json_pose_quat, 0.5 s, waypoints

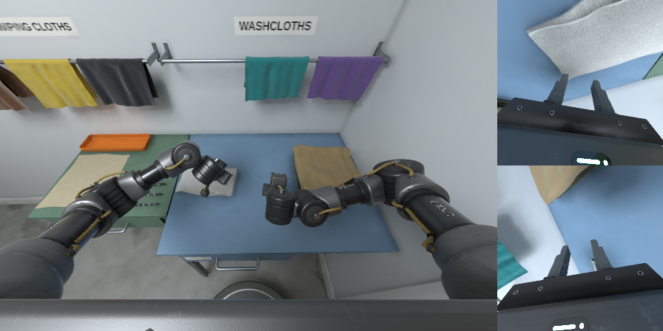R 505 -97 930, 78 -8 -62, -61 12 -79, 40. L 592 114 877, 58 -7 -81, 50 81 29, 44. Base. Head 0 50. Camera 127 0 1487, 64 0 -77, 0 -100 0
{"right": {"position": [0.505, -0.097, 0.930], "rotation": [0.302, -0.585, 0.683, -0.317], "gripper": 0.040}, "left": {"position": [0.592, 0.114, 0.877], "rotation": [0.299, 0.300, 0.904, 0.063], "gripper": 0.044}, "base": [0.000, 0.000, 0.000], "head": [0.001, 0.881]}

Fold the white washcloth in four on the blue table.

{"left": {"position": [0.590, 0.070, 0.849], "rotation": [0.286, 0.082, 0.954, 0.049], "gripper": 0.047}}
